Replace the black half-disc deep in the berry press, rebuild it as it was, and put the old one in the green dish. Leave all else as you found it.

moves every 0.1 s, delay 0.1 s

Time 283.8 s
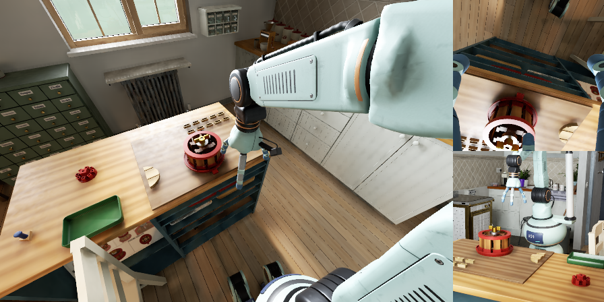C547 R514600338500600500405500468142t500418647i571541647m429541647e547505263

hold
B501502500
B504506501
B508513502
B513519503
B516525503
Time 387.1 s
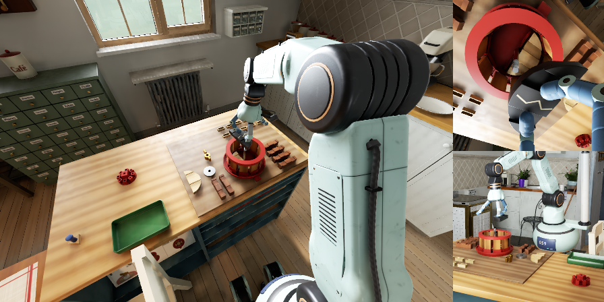C547 R517612381492600495420490441095t500383622i523510632m477510632e539522303

R451516466501481500500
R450516465501480500500
R450516465500480500500
R451516466500479500500
R450516466500478500500
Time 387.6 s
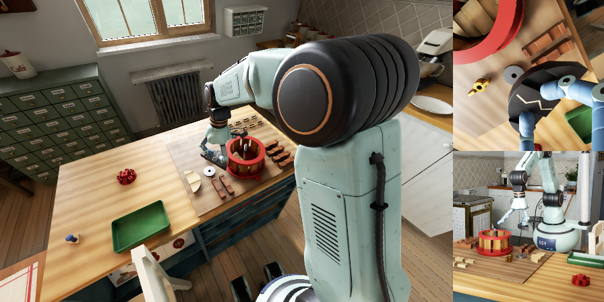C547 R487622360496600493448492415095t500383622i523510632m477510632e527520296

R451516466499478500500
R450517465499478500500
R451516466500478500500
R450516466499479501500
R450516465499479501500
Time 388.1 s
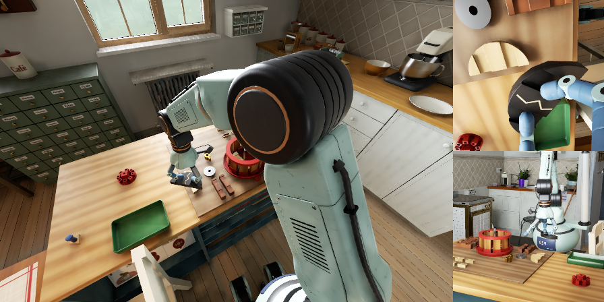C547 R460631341500600492488492401095t500383622i523510632m477510632e513525294

R451516466499480501500
R451516466499482501500
R451516466499484501500
R454515468499487500500
R458513472499489500500
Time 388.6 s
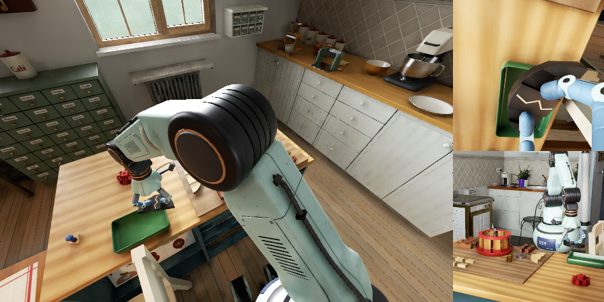C547 R433640321503600491523491403095t500383622i523510632m477510632e495535291

R469510479499492501500
R480507486499496501500
R490503493
hold
R500499500500500501500
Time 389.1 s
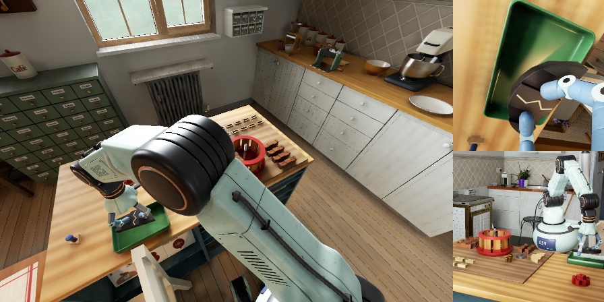C547 R420645313504599490533489406095t500383622i523510632m477510632e488541289

hold
R501502501t500499499
R502512502i495499498m505499498
R504522503
R503527502500499500500t500499499
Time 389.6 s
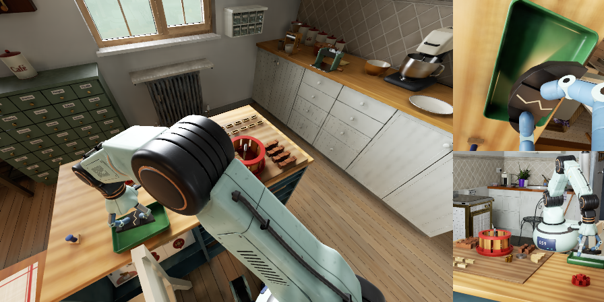C547 R420647313503599490533490406096t500382621i523510632m477510632e488541289

R502526501
R501520500
R500513500
hold
R500501500
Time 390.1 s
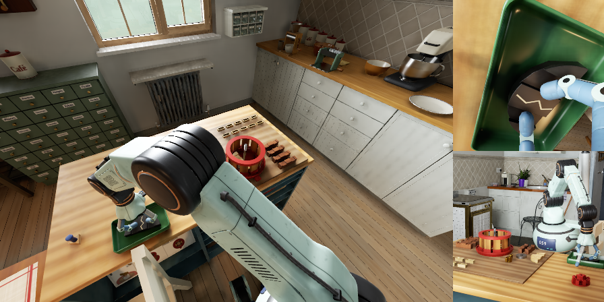C547 R421659314504599490533489406097t500381620i523510632m477510632e485546291

R500501500
hold
Ri502501499m498501499
Ri504503502m496503502
Ri503505502m497505502
Ri501503502m499503502
Ri497501501m503501501
